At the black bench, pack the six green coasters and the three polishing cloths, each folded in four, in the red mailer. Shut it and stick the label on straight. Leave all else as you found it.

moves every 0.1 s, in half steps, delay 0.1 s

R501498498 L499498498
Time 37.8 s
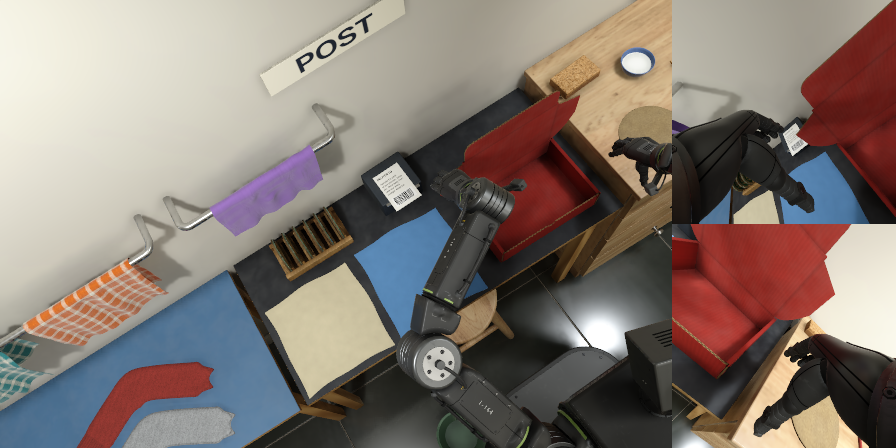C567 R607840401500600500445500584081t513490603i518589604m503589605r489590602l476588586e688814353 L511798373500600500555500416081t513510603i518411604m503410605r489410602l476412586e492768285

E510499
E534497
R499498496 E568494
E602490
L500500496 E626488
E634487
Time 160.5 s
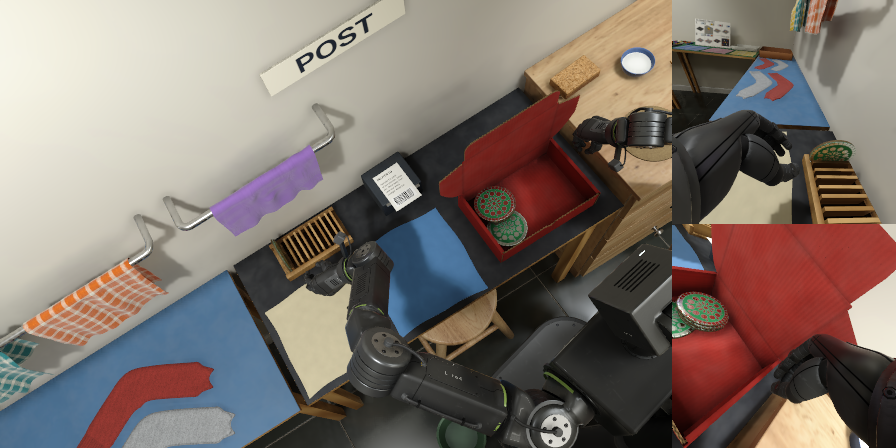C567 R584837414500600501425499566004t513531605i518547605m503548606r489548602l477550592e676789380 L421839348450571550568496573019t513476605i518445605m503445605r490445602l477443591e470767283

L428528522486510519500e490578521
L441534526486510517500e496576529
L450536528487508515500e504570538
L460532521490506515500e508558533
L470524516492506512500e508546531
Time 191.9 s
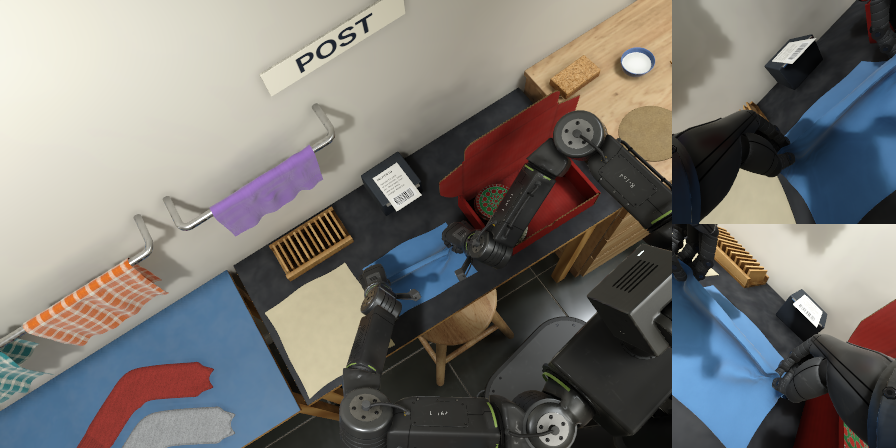C567 R506861365495600498439499580000t514536603i518548605m503548604r489544603l477545592e572783394 L462862344505600502535501406000t514463603i518452605m504455604r489458602l477457592e463777258

R500466503500496500500e501454493 L502466501r500501500e501502487
R502458504e507454495 L502458501e500502482
R500454506500494500500 L502452501e501498480
R499452507498494499500 L502450501e501502480
R499450507498494499500 L502448501e501502477
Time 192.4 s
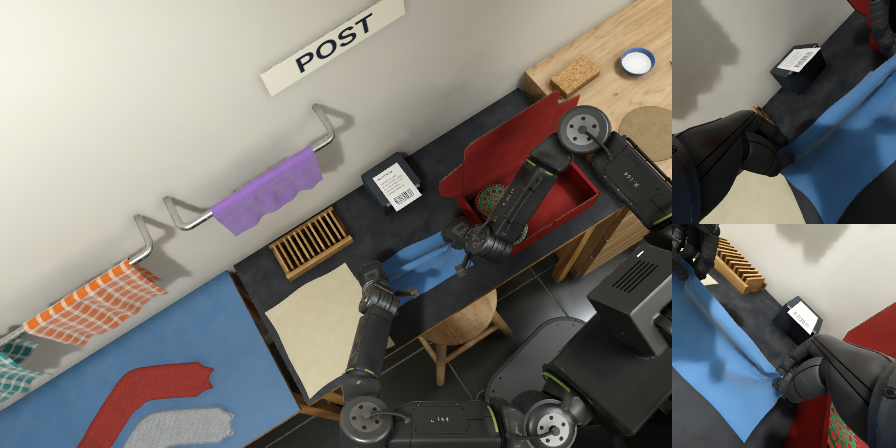C567 R505854366495600498438499578000t514536603i518548605m503548604r489544603l477545592e573775393 L462855344505600502535501406000t514463603i519453605m504455604r489459602l477457592e464776255

R499452507498496499500 L502448501e500508482
R499454504500496500500 L502452501e500506484
R499460504500496500500 L502458501e501502490
R500468503 L502466501
R502476504500498500500 L502474501
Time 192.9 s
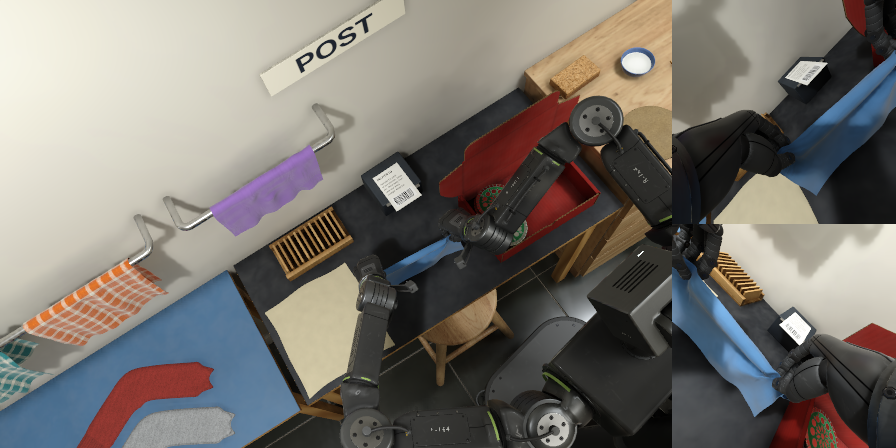C567 R505844367496600497435500576000t514536603i518548605m503548604r489543603l477545592e576769394 L461844345505600502535501406000t514463603i519453605m504455604r489459602l477457592e464777250

R502484501 L503484500
hold
hold
R503500500
hold
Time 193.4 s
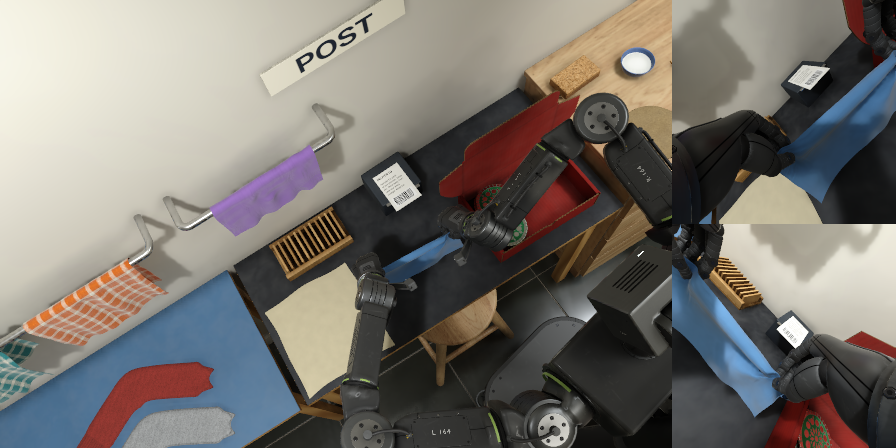C567 R504841367496600497434500575000t514536603i518548605m503548604r489543603l477545592e577767394 L461841345505600502535501406000t514463603i519453605m504455604r489459602l477457592e464776249

hold
hold
hold
hold
hold
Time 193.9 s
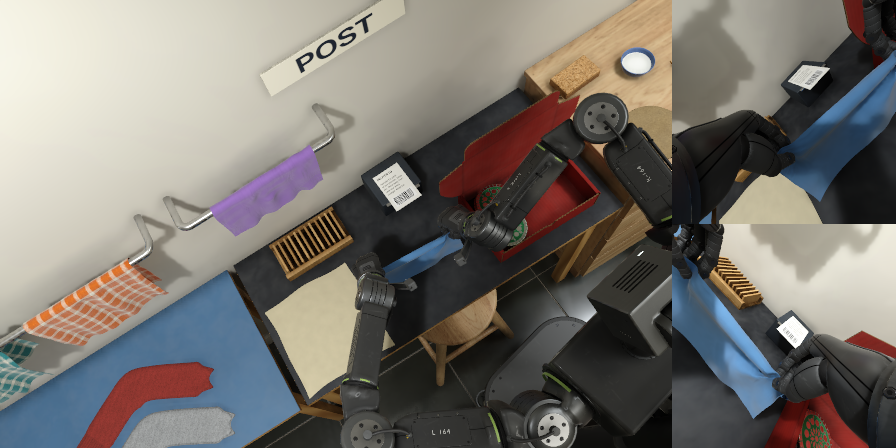C567 R504841367496600497434500575000t514536603i518548605m503548604r489543603l477545592e577767394 L461841345505600502535501406000t514463603i519453605m504455604r489459602l477457592e464776249

hold
hold
hold
hold
hold
